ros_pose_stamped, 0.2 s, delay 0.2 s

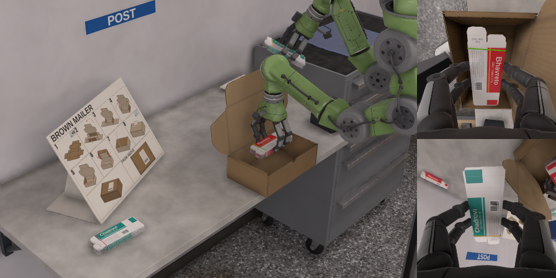R 422 -263 328, 53 -2 -85, -16 98 -12, 53, tips 19 -35 146, 18 34 146, -18 34 146, -18 -35 146. L 422 -1 125, 0 1 -100, 87 -50 0, 53, tips 19 34 146, 18 -35 146, -18 -34 146, -18 34 146. Base. Camera 188 1714 1161, 21 -83 -51, -97 -25 0
right_pose: {position: {x: 0.4219, y: -0.2629, z: 0.3284}, orientation: {x: -0.094, y: 0.957, z: -0.035, w: 0.273}}
right_gripper: {position: 0.0526}
right_thumb: {thumb_x: 0.0186, thumb_y: -0.0350, thumb_z: 0.1463}
right_index: {index_x: 0.0184, index_y: 0.0336, index_z: 0.1462}
right_middle: {middle_x: -0.0184, middle_y: 0.0340, middle_z: 0.1461}
right_ring: {ring_x: -0.0184, ring_y: -0.0345, ring_z: 0.1462}
left_pose: {position: {x: 0.4220, y: -0.0005, z: 0.1254}, orientation: {x: -0.865, y: -0.502, z: -0.004, w: 0.002}}
left_gripper: {position: 0.0525}
left_thumb: {thumb_x: 0.0187, thumb_y: 0.0338, thumb_z: 0.1463}
left_index: {index_x: 0.0184, index_y: -0.0347, index_z: 0.1462}
left_middle: {middle_x: -0.0184, middle_y: -0.0343, middle_z: 0.1462}
left_ring: {ring_x: -0.0184, ring_y: 0.0342, ring_z: 0.1464}
base: {forward: 0.0000, left: 0.0000, turn_left: 0.000}

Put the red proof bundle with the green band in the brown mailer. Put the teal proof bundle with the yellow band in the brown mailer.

right_pose: {position: {x: 0.4033, y: -0.1979, z: 0.3347}, orientation: {x: -0.234, y: 0.928, z: -0.071, w: 0.283}}
right_gripper: {position: 0.0379}
right_thumb: {thumb_x: 0.0186, thumb_y: -0.0209, thumb_z: 0.1435}
right_index: {index_x: 0.0184, index_y: 0.0134, index_z: 0.1416}
right_middle: {middle_x: -0.0184, middle_y: 0.0130, middle_z: 0.1411}
right_ring: {ring_x: -0.0184, ring_y: -0.0134, ring_z: 0.1412}
left_pose: {position: {x: 0.4107, y: -0.0217, z: 0.1258}, orientation: {x: -0.863, y: -0.506, z: 0.002, w: 0.000}}
left_gripper: {position: 0.0378}
left_thumb: {thumb_x: 0.0187, thumb_y: 0.0198, thumb_z: 0.1433}
left_index: {index_x: 0.0184, index_y: -0.0146, index_z: 0.1415}
left_middle: {middle_x: -0.0184, middle_y: -0.0133, middle_z: 0.1415}
left_ring: {ring_x: -0.0184, ring_y: 0.0130, ring_z: 0.1417}
